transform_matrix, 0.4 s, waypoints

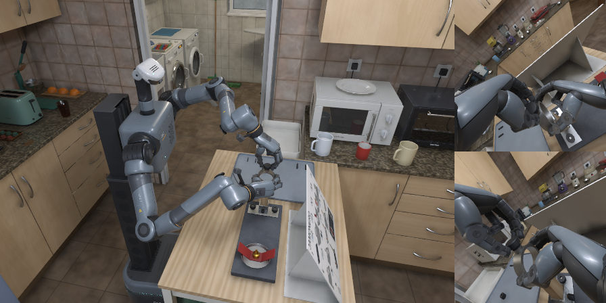R 590 -205 220, 6 95 -31, 100 -6 0, 61, tips 17 7 124, 27 85 125, 6 85 125, -14 43 57. L 590 -200 280, -1 1 -100, -99 11 2, 26, tips 17 -25 123, 25 -68 124, 6 -68 124, -13 -41 66. Base. Camera 551 -1178 1005, -10 82 -56, 99 12 0
right matrix: 0.017 0.998 0.061 0.590 0.310 -0.064 0.948 -0.205 0.950 0.003 -0.311 0.220; gripper: 0.061; thumb: 0.017 0.007 0.124; index: 0.027 0.085 0.125; middle: 0.006 0.085 0.125; ring: -0.014 0.043 0.057
left matrix: -0.112 -0.994 -0.014 0.590 -0.994 0.112 0.006 -0.200 -0.004 0.015 -1.000 0.280; gripper: 0.026; thumb: 0.017 -0.025 0.123; index: 0.025 -0.068 0.124; middle: 0.006 -0.068 0.124; ring: -0.013 -0.041 0.066
base: 0.000 0.000 0.000

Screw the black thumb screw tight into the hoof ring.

right matrix: 0.018 0.998 0.061 0.590 0.310 -0.063 0.948 -0.205 0.950 0.002 -0.311 0.220; gripper: 0.047; thumb: 0.020 0.042 0.118; index: 0.026 0.066 0.123; middle: 0.005 0.068 0.122; ring: -0.013 0.043 0.057
left matrix: -0.382 -0.924 -0.006 0.590 -0.924 0.382 0.004 -0.201 -0.002 0.007 -1.000 0.279; gripper: 0.007; thumb: 0.019 -0.049 0.116; index: 0.024 -0.057 0.122; middle: 0.006 -0.057 0.120; ring: -0.013 -0.041 0.064
